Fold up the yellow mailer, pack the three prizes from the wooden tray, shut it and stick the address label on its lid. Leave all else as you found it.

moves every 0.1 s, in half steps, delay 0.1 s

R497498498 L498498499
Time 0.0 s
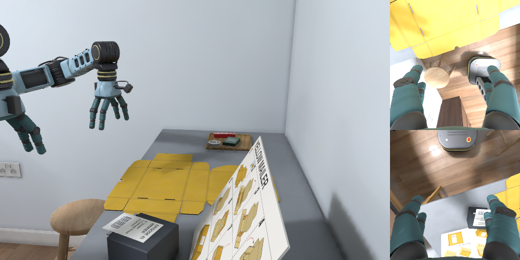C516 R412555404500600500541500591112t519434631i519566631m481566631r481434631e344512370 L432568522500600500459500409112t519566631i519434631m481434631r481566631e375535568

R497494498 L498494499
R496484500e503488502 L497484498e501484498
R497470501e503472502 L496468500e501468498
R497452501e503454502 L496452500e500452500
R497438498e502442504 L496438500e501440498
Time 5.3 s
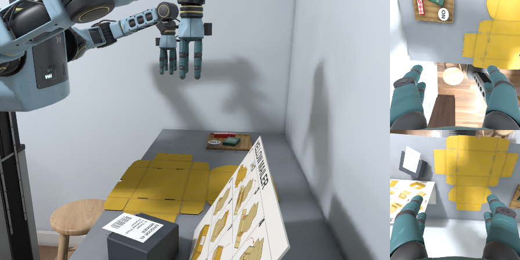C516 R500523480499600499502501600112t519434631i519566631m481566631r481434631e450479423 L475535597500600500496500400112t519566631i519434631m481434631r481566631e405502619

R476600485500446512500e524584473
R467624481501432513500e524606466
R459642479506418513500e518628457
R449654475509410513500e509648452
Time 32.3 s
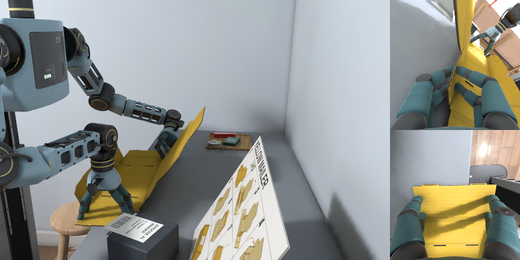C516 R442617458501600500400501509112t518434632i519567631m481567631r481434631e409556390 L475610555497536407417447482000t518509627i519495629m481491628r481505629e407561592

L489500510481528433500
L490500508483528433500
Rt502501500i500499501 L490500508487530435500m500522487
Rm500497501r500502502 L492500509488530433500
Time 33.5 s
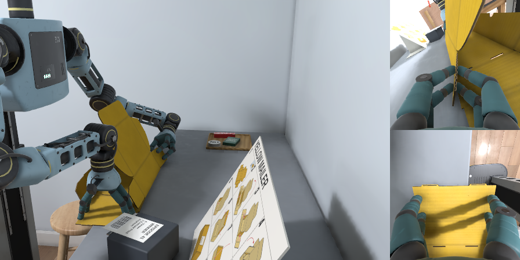C516 R442617459500600501400500510112t519433631i519566631m481566631r481434632e409556390 L468611556486533407418548529000t519509627i519496629m481492627r481505630e407563590

Rt499502501 L486510508510520428500
L487508509510518435500m500519489
L496504507505508473500r500468475
Rm500497501r500503501 L505498508498496515500i500530478m500517490r500468476
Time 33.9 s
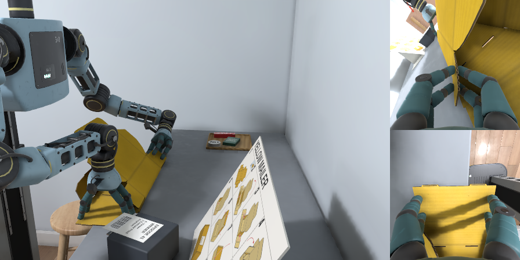C516 R442617459500600500401500510112t519433631i519566631m481566631r481434631e409556390 L466612556490541409438569538000t519508627i519494629m481494627r481506630e402562592

L515496507492488550500t500492496i500531477
Rt500503500i500498500 L520492506490482565500i500532476r500467475
L523492505492478573500i500530477r500466473
L523492505493476574500
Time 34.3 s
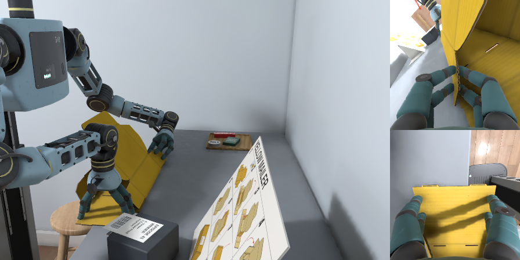C516 R443617459500600500401500511112t518434631i519566631m481566631r481434631e409556390 L467611556486535407421553532000t519509628i519496629m481493627r481506630e406563591

L523492505497472576500
L523494505500470575500
Rm500496501 L521494504502468575500
Rt500502501 L518496505505466574500
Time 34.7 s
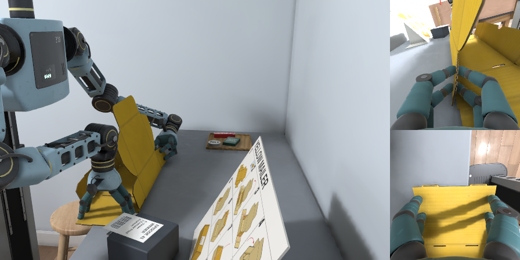C516 R443617459500600501401500511112t518434630i519567630m481567631r481434631e409556390 L471610556488528405403517518000t518509628i519496629m481492628r481505630e411562589

Rt500502502 L515496502508466574500
L512496503510466570500
L510496504508474550500
Ri500497502m500496502
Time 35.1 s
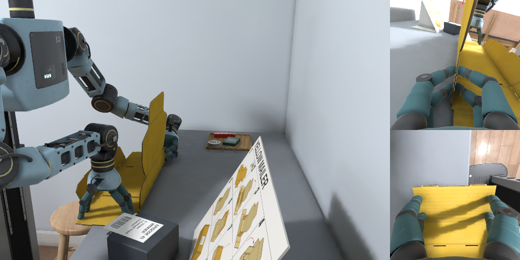C516 R443617459500600500401500511112t518433631i519566631m481566631r481434631e409556390 L473610555494528404403475498000t518510628i519496629m481491628r481504629e410562589

Rt501503501
Rr500503502
hold
Rt500503501
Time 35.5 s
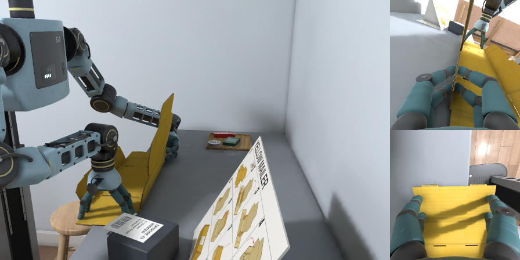C516 R443617459500600500401500510112t519434631i519566631m481566631r481434631e409556390 L474610555495529404405470495000t518510628i519496629m481491628r481504629e409562589

Lt500492497i500522485m500516492r500474482
Lt500497499i500508496m500506498r500491495
Rt500503501i500497501 L501498506t500501500i500499500m500499500r500501500
Rm500495502 L501498506t500503500i500497500m500497500r500503500
L501498506t500505500i500496499m500495500r500504500
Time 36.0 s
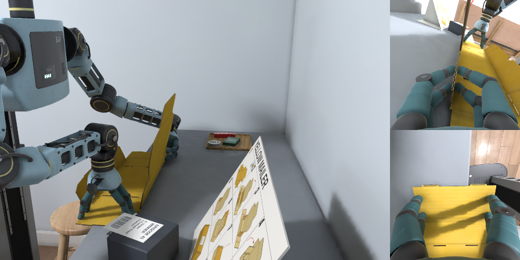C516 R443617459500600500401500510112t519434631i519566631m481566631r481434632e409556390 L474610556496529404405470495000t518510628i519495630m481490629r481506630e409562589

Rr500502501 L500498504t500510502i500486500m500490501r500514500
L500496504t500507503i500484501m500493502r500514501
L499490523t500505502i500488501m500495502
Rr500503500 L500484545i500495501m500497501
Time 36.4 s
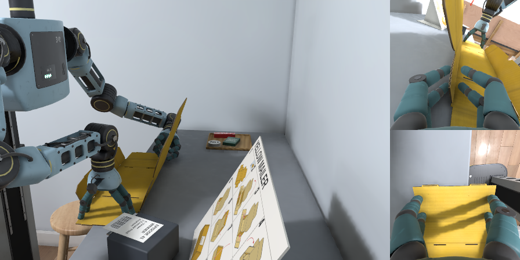C516 R443617459500600500401500510112t519434631i519566631m481566631r481434632e409556390 L474610557496529404405470495019t518519630i519483630m481482629r481516630e410562590

L502478565t500501501i500500501m500498501
R497508493i500496501 L502478568
R496492495 L501482550
R496476495 L499488528
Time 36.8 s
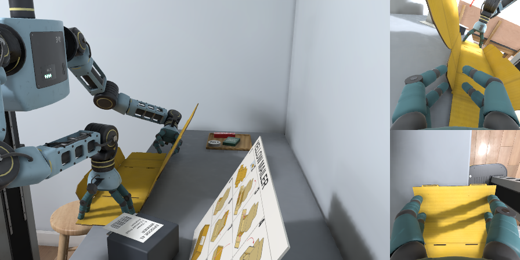C516 R443617459500600500401500510112t519434631i519566631m481566631r481434631e409556390 L475607566496529404405470495026t518521631i519479631m481479631r481521631e412559592

R496474495i500497501r500502501
Rt500500499i500501500m500499500r500499500
Rt500498499i500502499m500503499r500498500
Ri500503499
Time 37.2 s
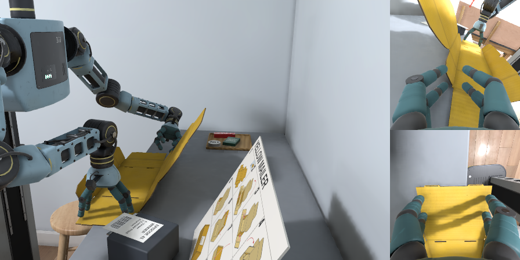C516 R442614458500600500401500510111t519437632i519563632m481562633r481436631e409556389 L475606569496529404405470495026t518521631i519479631m481479631r481521631e413558593

Rt500498500m500503499
Rm500502499
R498496499t500506500i500494500m500495499r500506500 L499500497499502497500t500495500i500505500m500505500r500495500
R498474499500502500500t500512500i500488500m500489500r500512500 L504500500503512481500
R500454500500510500500t500511500i500488500m500489500 L510500504504524460500
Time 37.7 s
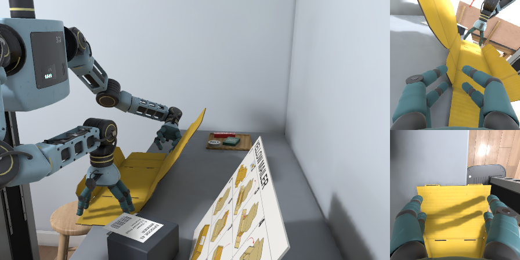C516 R442613458500600500401500510112t519435631i519565631m481564631r481435631e409555389 L475606569496529404405470495024t518520631i519480631m481480631r481521631e413558593

R502448501500528500500t500511500i500489500m500489500r500510500 L516500505508534443500t500494498i500508498m500508498r500493498
R501458506500550500500t500511500i500489500m500490500r500510500e495514511 L517500506508538434500t501500500i500501500m500501500r500499500
R500472507500568500500t500511500i500489500m500490500r500511500 L517498506509540433500t500501500
R499480509500580500500t500511500i500489500m500490500r500510500 L517498506508540432500
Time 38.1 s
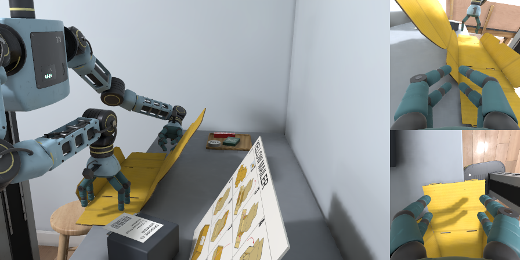C516 R443606458500600500402500522084t519451632i519550631m481551632r481449632e410555389 L477606570490533406401495509011t518514630i519486630m481486630r481515630e419556592

R500486512500586500500t500504500i500496500m500490500r500510500 L517498506508540432500t500501500
R501488517500590500500t500504500i500496500m500497500r500504500 L517498506508540432500
R503492525501590498500i500496500m500496500r500504500 L517500506509540433500
R504494535501590498500t500503500i500495500m500496500r500504500 L517500506511540431500
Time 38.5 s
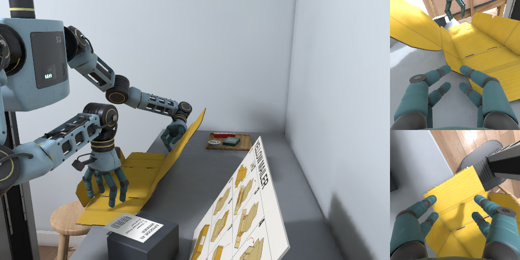C516 R443603460500600500422500562066t519460632i519542631m481541632r481459632e408560393 L480606571484542411410530531015t518516631i519485631m481485631r481516631e424554592

R503496544500590500500t500511499i500483498m500483498r500517498 L517502503509540430500
R504498554500590500500t500504499i500494499m500494499r500506499 L516504501509540430500
R503500563500586500500t500498500i500502500m500502500r500498500 L515508498508540432500e492498509
R504502571501580498500 L515510495508540432500e488500511
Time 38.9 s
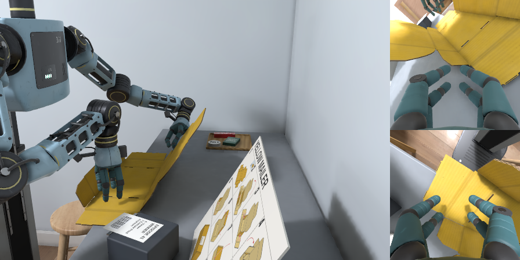C516 R444603467500600500460500592047t519468631i519531631m481531631r481469631e407566402 L483607572483553417435557550015t519516631i519485631m481484631r481516631e424553592

R507506583501566498500r500494500 L514512492508540432500e485502509
R511510595501554498500m500503500 L514512492508540432500
R515514607501536498500 L514512492508540432500
R519518619500524500500 L513512491508538434500
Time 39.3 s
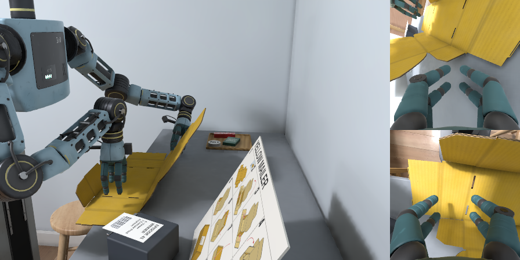C516 R445604479500600500498500600059t519462631i519537631m481537631r481463631e408572417 L485609572487562423472572563015t519516631i519485631m481484631r481516631e422553594

R520520629 L509508494507528452500
R522524630
R517540612
R513556584 L499500497
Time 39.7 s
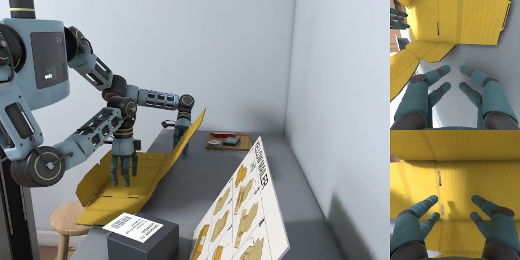C516 R449608501499600499509501600059t519462631i519537631m481538631r481462631e414571438 L487611571493568427506573568015t519516631i519485631m481484631r481516631e419554595

R508560550
R504552524
R500534507
hold
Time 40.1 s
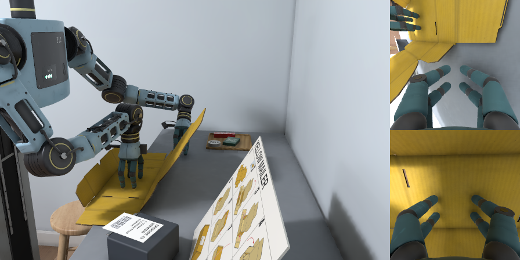C516 R450615510500600499509501600059t519462631i519537631m481538631r481462631e415570443 L488611571493568427506573568015t519516631i519485631m481484631r481516631e419554595

Ri500502500
hold
Ri500503500m500502500
hold
L499498494
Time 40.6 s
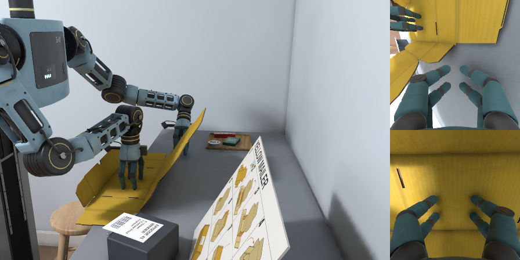C516 R451616510500600500509500600058t519461631i519536631m481536631r481461631e415570443 L487611571493568427506573568015t519516631i519485631m481484631r481516631e419554594

Ri500504501m500503501 L496502476
Ri500505501 L490506456
Rt500501500m500504501r500501500 L482508446
Ri500506501 L471508449
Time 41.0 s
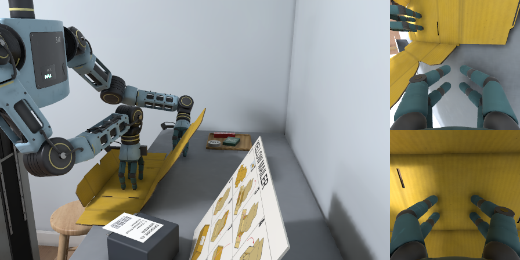C516 R451616510500600500509500600058t519462631i519536631m481537631r481462631e415570443 L486612566493568427506573568015t519516631i519485631m481484631r481516631e417556594

L455506462
Ri500506501m500505501r500501501 L441502474i500499500
L432498481
Ri500507501 L427496480
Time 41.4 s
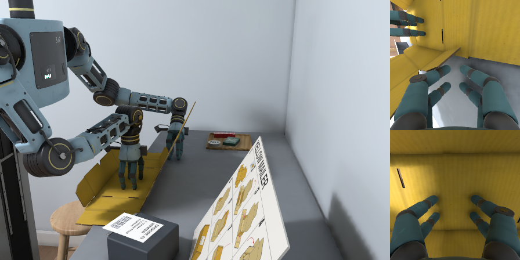C516 R451616510500600500509500600058t519462631i519536631m481537631r481462631e415570443 L480613561493569428506573568015t519516631i519485631m481484631r481516631e411558595

L430492477
L431490471
Ri500508500m500506500 L436490462i500499500
L444490453
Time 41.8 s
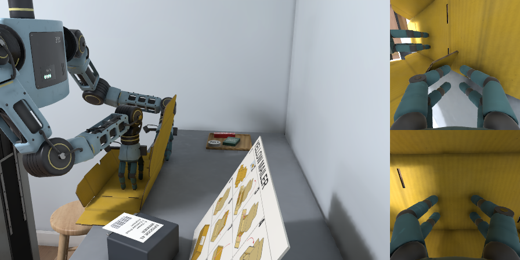C516 R451616510500600500509500600058t519462631i519537631m481537631r481462631e415570443 L469612558493569428506573568015t519516631i519484631m481484631r481516631e400557599

L453490444
Ri500508500 L461492438
L472494432
L480496438
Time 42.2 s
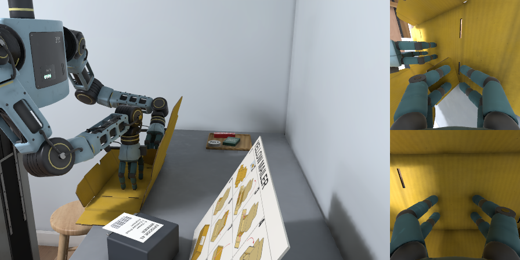C516 R451616510500600500509500600061t519462631i519540631m481539631r481462631e415570443 L462610549493569428506573568016t519516631i519484631m481486630r481516631e392557599

L482504491m500497501
Ri500504501 L482510555m500496501
Ri500502501 L473510606i500501500m500496501
L462506627m500497501
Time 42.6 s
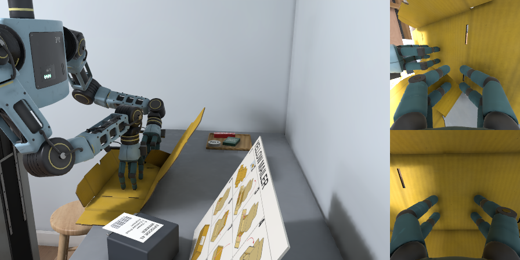C516 R451616510501600500509500600063t519462631i519542631m481539631r481462631e415570443 L459611549493568427506573568016t519516631i519484631m481484631r481516631e389557599

Ri500501501m500503501 L444500626m500499500
Rt500501500i500501500m500501500r500502500 L427494615m500501500
Rt500505500i500494500m500493500r500508500 L406494597
Rt500509499i500487499m500486499r500514498 L387494578
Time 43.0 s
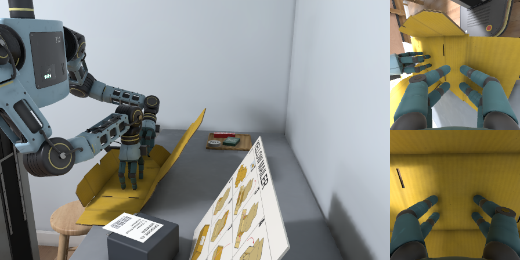C516 R451616510500600500509500600063t519462631i519541631m481541631r481461631e415570443 L450611568493568427506573568015t519516631i519484631m481483631r481516631e383551604

Rt500511499i500484498m500483498r500517498 L373498555
Rt500506499m500486498r500512498 L367500534
Rt500501500i500493499m500493499r500502500 L377502507
Rt500498501i500500501m500500501r500495501 L398506485e415486458
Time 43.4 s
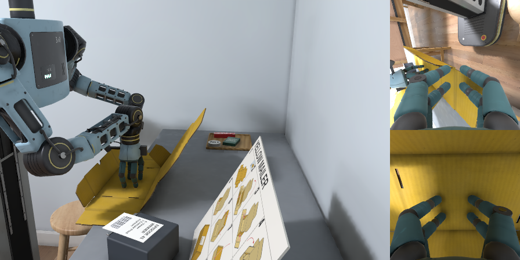C516 R450616511500600500509500600044t519469630i519529630m481530630r481475629e415570443 L431611577494568427506573568015t519516631i519484631m481484631r481516631e368544604

Rt500496501i500504501m500502501r500493501 L432508462e440500460
Ri500505501m500504501r500492501 L468510446e466512467
Rt500495501i500506501m500505501r500493501 L505508444e495516485
Rr500494501 L534504450
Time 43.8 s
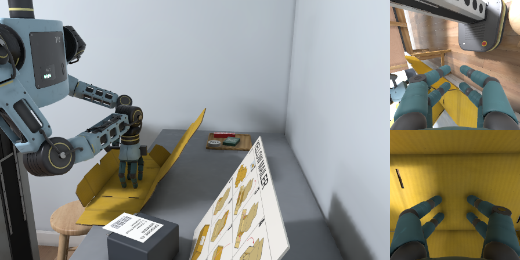C516 R450616511500600500509500600044t518469630i519529630m481530630r481470630e415570444 L421612572493568427507573568015t519516631i519484631m481484631r481516631e357543598

Rt500494501i500506501m500505501r500494501 L556502460
Ri500506501m500506501 L567498465
Ri500506501 L573498463
L572496458
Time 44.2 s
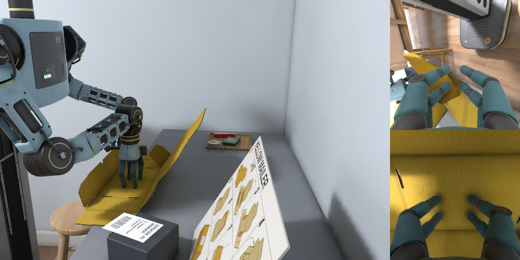C516 R450616511500600500509500600047t518467631i519531630m481531630r481468631e415570444 L429613565493568427507573568015t519516631i519484631m481484631r481516631e361547598

L564496451
L555496443
Ri500506501 L544496433
L534496427m500499500
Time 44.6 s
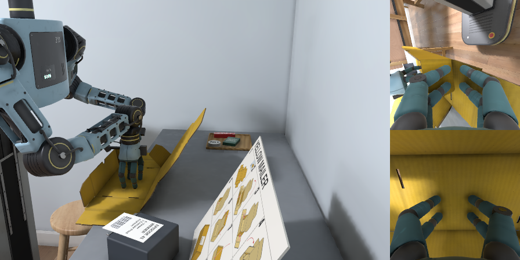C516 R450616511500600500509500600048t518467631i519531630m481532630r481467631e415570443 L439612556492568427506573568015t519516631i519484631m481485631r481516631e371552599

L521496421
L510498428
Rr500496501 L507500474i500497501
L509502527i500496501
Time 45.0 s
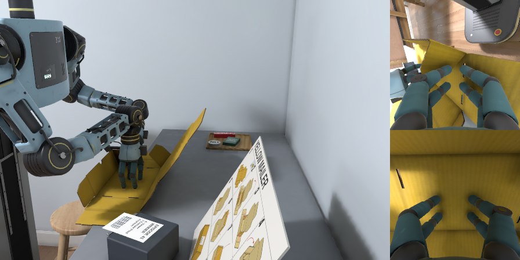C516 R450616511500600500509500600049t518467631i519531630m481532630r481467631e415570443 L442612547493568427506573568013t519516631i519487630m481484631r481516631e373555598

L514504571
Rt500496500r500495500 L515504588i500497501
L514504568
L508502540i500499500
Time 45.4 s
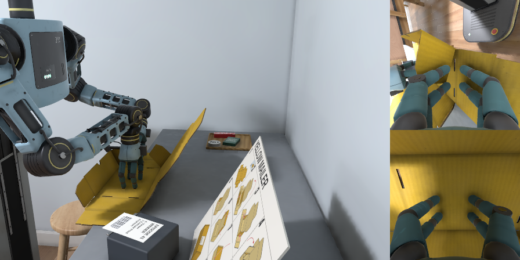C516 R450616510500600500509500600051t518465631i519532631m481532631r481467631e415570444 L444613556493568427506573568017t519516631i519483631m481484631r481516631e375554599

Li500501500
hold
hold
hold
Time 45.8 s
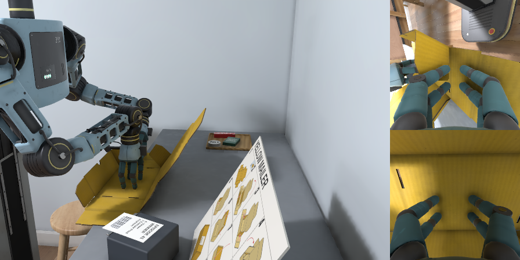C516 R450616510500600500509500600051t518465630i519532631m481532631r481465630e415570443 L445613560493568427506573568016t519516631i519484631m481484631r481516631e376553600

hold
hold
hold
L501500498
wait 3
L498490541t500507500i500493500m500493500r500507500
L494480581
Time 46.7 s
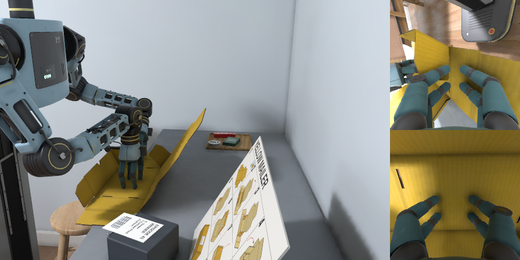C516 R450616510500600500509500600051t518465630i519532631m481532631r481465630e415570443 L445613560493568427506573568016t519516631i519484631m481484631r481516631e376553600

L490474617
L485478628
L482490626
L477504615
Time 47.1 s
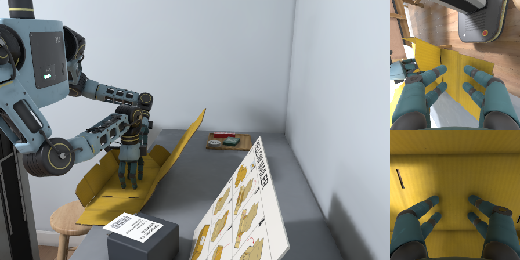C516 R450616510500600500509500600051t518465630i519532631m481532631r481465630e415570443 L443609580493568427506573568029t519523631i519477631m481477631r481523631e376549604

L480524584
L486542552
L492548516
L495544490
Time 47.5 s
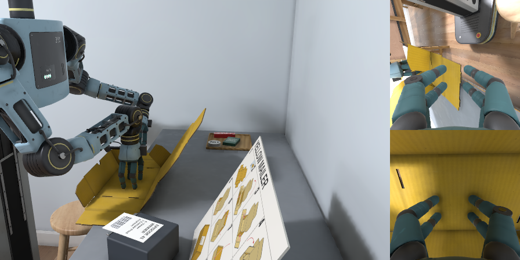C516 R450616510500600500509500600051t518465630i519532631m481532631r481465630e415570443 L440614590493568427506574567030t519523631i519477631m481477631r481523631e378549605

L496530469
L496516455
L494506446
L495498445
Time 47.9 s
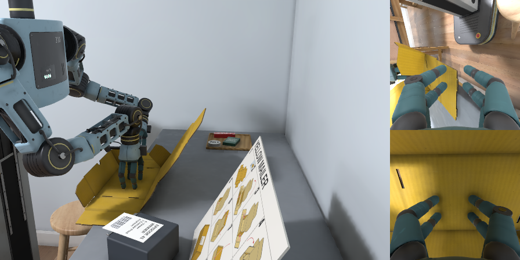C516 R450616510500600500509500600051t518465630i519532631m481532631r481465630e415570443 L440618586493568427506573568030t519523631i519477631m481477631r481523631e378550603

L497480456
L501462468
L515448476
L532440480
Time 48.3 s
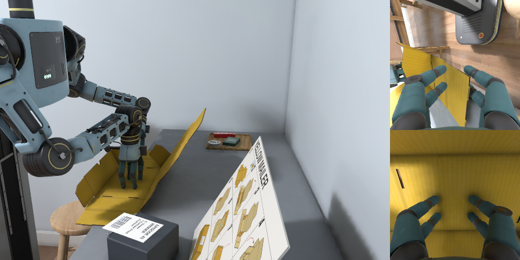C516 R450616510500600500509500600051t518465630i519532631m481532631r481465630e415570443 L439615579493568427506573568030t519523631i519477631m481477631r481523631e374550602

L547436478
L557432474
L556428467e533490516
L550424458e530490516
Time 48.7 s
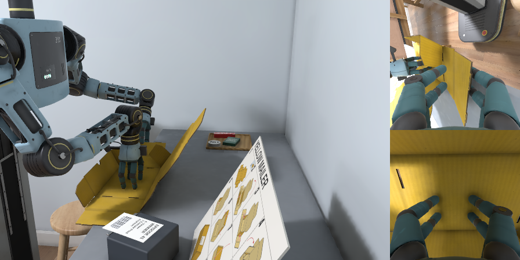C516 R450616510500600500509500600051t518465630i519532631m481532631r481465630e415570443 L448604575493568427506573568030t519524631i519477631m481477631r481524631e378549605

L536422447
L522422436r500499500
L509428425498500499500t500499500
L500436417
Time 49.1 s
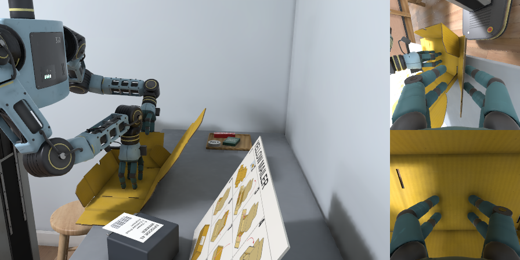C516 R450616510500600500509500600051t518465630i519532631m481532631r481465630e415571443 L452593568493569428506573568030t519524631i519477631m481477631r481524631e380548606

L494446409
L493456403r500498500
L490466399
L491472402
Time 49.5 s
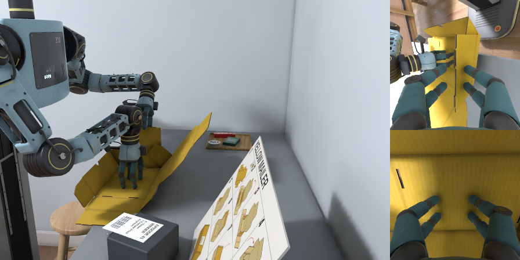C516 R450616510500600500509500600051t518465630i519532631m481532631r481465630e415571443 L451584552493569428507573568030t519524631i519477631m481477631r481524631e380548606

L493460436
R498510496 L496444476t500499500
R498494496 L500430507r500498500
R498478496 L502428520t500499500
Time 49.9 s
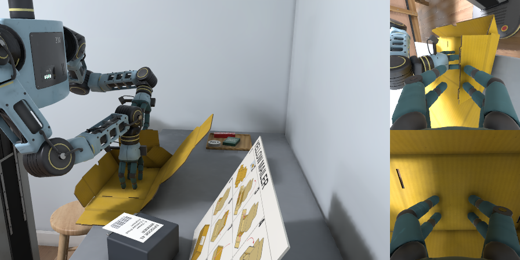C516 R450616510500600500509500600052t518464630i519532631m481533631r481465630e415571443 L451578545493569428507573568030t519523631i519477631m481477631r481523631e382548606

R499474497 L501446517
Rt500499500i500503500m500503500r500499500 L498468511r500501500
R498488496 Lt500501500r500501500
hold
